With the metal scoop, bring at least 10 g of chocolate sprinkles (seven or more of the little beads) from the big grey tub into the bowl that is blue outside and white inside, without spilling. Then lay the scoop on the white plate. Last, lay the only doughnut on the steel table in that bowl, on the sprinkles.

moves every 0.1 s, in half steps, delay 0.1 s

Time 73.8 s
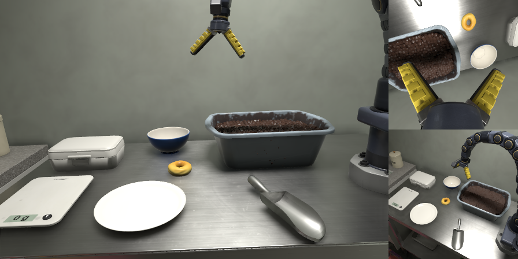C516 R512503427488599494406491533088e560431420

hold
R504504493501498499500
R509510484500496497494
R518520468501492496500
R527532449503486494493
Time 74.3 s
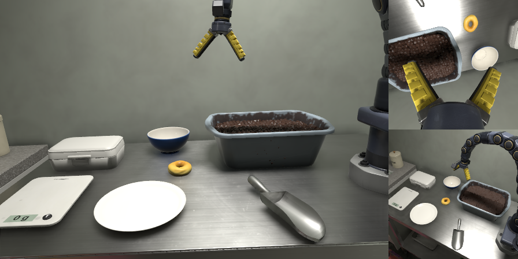C516 R514504425490599494405492531082e561431419

R532542434502482491500
R537548426502480491492
R538552424502478491500
R540556425502476489491
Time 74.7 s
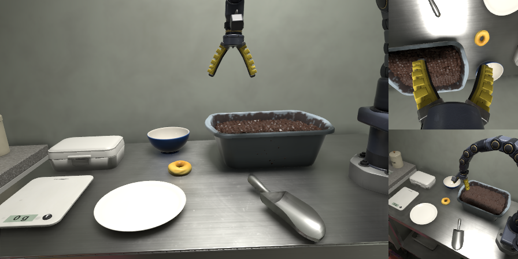C516 R521514410496600495401497517070e561433410

R540564428501474487500
R534570431501472487490
R532576437501472484500
R529580443499472486490
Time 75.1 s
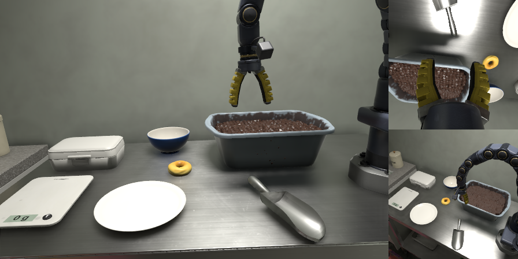C516 R529528395507600497400507497054e557439399

R524584452499470486500
R522588461498470485491
R515588471496472486500
R511582478496472486495
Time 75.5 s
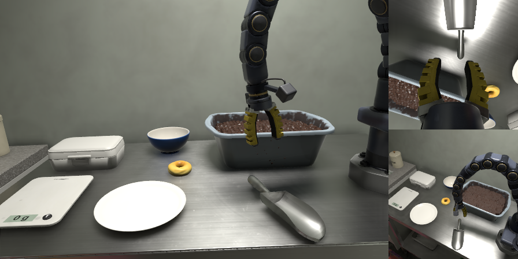C516 R535547385519598499405518475040e547452390

R508566485497478489500
R504544493497486495500
R503524497500492497500
hold
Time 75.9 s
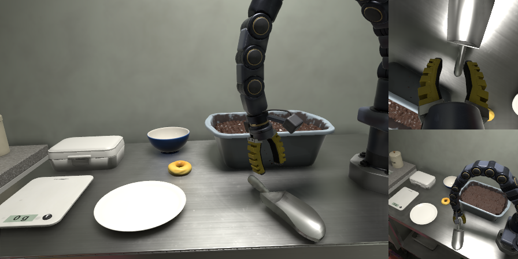C516 R536560383526597500411524461037e539465387

R500500500500500500500
hold
R500500500
R499508501497500500500
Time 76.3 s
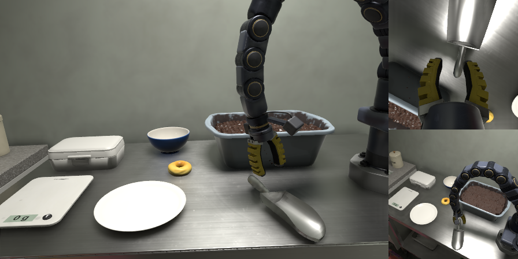C516 R536560382526596500411524460037e538465386

R496518502493502496496
R495534503487504494500
R493550505480504493496
R492552503480504493500
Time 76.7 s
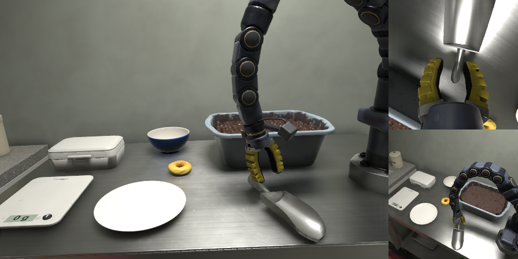C516 R536566383530595493412525460033e535470391

R494548500483504492500
R498538496490504496500
R504530493496502499500
R505520491
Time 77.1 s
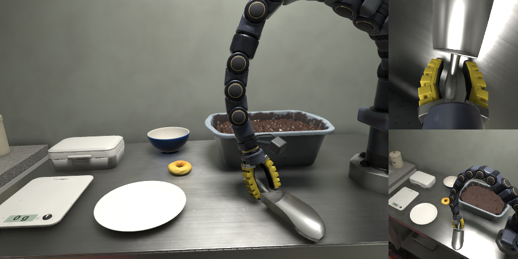C516 R535576382534592482412524460033e530481399

R502512491500500500500
R501506496
R503504497
R503504497499500499466
